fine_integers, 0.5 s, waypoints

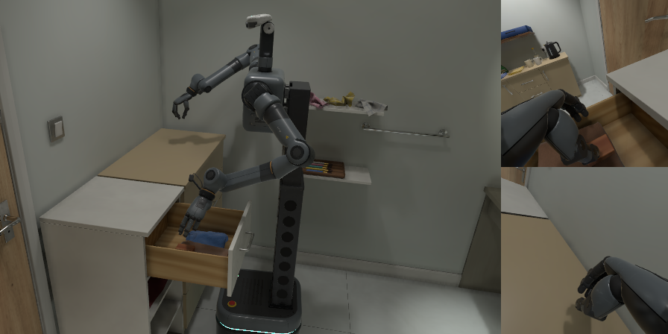R 523 -350 1132, 0 1 -100, 94 34 0, 8, tips 17 35 123, 25 59 124, 6 59 124, -14 59 120. L 295 480 924, 35 -3 -94, -9 -100 0, 54, tips 17 -11 124, 27 -82 125, 6 -82 125, -13 -40 67. Base. Camera -30 1776 1735, 6 -92 -38, -99 -9 5
52328,-35042,113160,-18085,-25629,-146,775,1684,3493,12325,2459,5902,12418,560,5934,12428,-1366,5908,12046,29481,47976,92383,30715,-1446,5530,5410,1697,-1123,12363,2671,-8157,12472,560,-8210,12465,-1308,-4002,6668,0,0,0

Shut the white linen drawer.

52289,-35049,113225,-18092,-25628,-149,791,1690,3470,12330,2413,5912,12416,560,5940,12426,-1403,5910,12045,29391,48421,93377,30547,-3158,5596,2710,1694,-2563,12369,2541,-6638,12480,560,-6687,12470,-1324,-4001,6680,9,7,1
